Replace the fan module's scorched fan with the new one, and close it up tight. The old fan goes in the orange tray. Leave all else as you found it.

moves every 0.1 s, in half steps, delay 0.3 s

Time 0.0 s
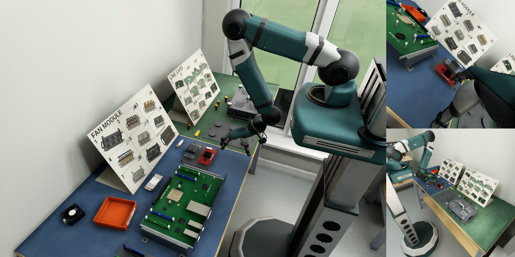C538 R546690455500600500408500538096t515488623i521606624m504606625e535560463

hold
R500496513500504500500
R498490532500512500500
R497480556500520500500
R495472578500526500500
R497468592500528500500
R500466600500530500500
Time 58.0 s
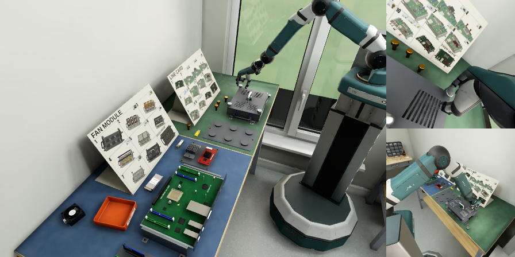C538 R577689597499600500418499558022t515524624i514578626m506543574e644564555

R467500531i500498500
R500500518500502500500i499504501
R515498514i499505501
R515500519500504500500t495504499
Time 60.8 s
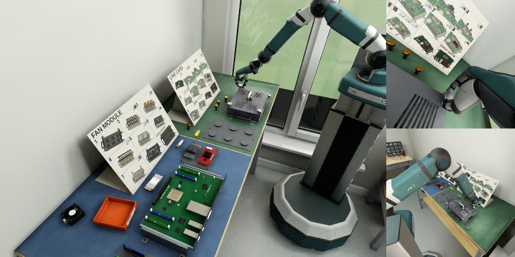C538 R575689601500600500419500558009t515529624i516564625m506544568e644566556

Rt500495500i500505500m500500504
Rm500500504
Rt501497500i499503500
Rm500501502
Rt502499500m500501502
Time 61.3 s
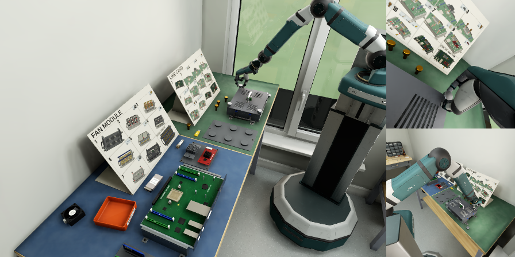C538 R575689601500600500419500558013t515527624i516567625m506543571e644566556

Rt501503500i500497500
Rt501509499i501491499m500500502
Rt500514498i501486498
Rt498513497i502486497
Rt497512497
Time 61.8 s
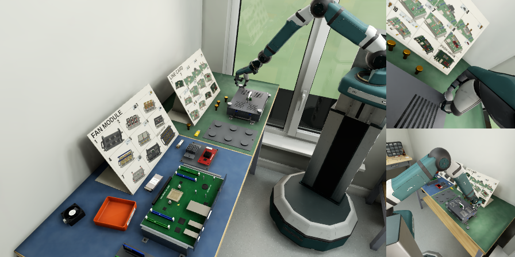C538 R575689601500600500419500558012t517528624i515566625m507544574e644566556

Rt497512497i503487496
Rt497513497i504487496
Rt496514497i505487496m500500501
Rt496515497i505486496
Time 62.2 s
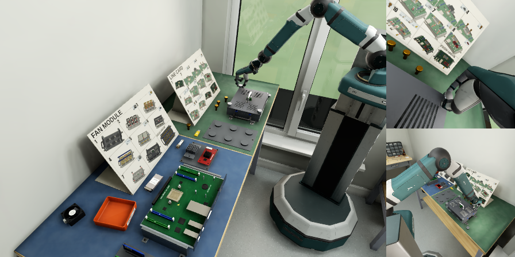C538 R575689601500600500419500558009t515530624i516564625m507544575e644566556

R500500500t497516497i503486496
Rt498516497i501485496
Rt501516497i500486496
Rt496504500i504497500
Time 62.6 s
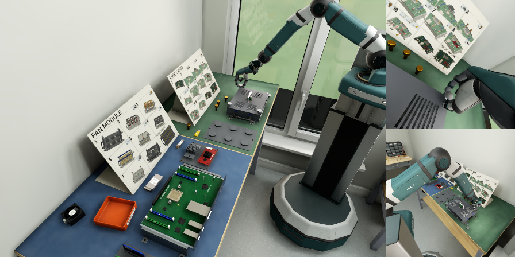C538 R575689600500600500419500558006t508532624i524561625m507544576e644566556

Rt496501500i504501500
Rt495499500i504503500
Rt498498500i502504500
Rt504495500i496507500
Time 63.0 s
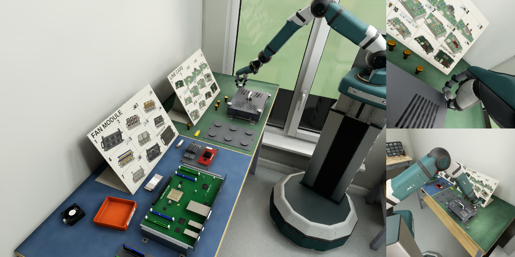C538 R575689601500600500419500558002t502534625i529558625m507544576e644566556

Rt511492500i489508500
Rt515493499i485507500
Rt512497499i488502500
Rt507504499i494495499
